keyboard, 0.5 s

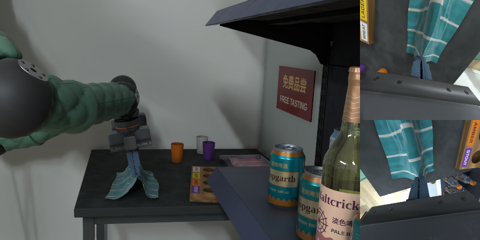R -112 348 1112, 17 98 5, 97 -18 13, 2. L -138 347 1321, 18 98 5, -97 18 -14, 2. Base. Camera 1228, 0 18 98, 100 -3 0

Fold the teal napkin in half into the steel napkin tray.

R> d73 r64 w31 i3 l9 x2 L> d70 r65 w33 i3 l9 z3
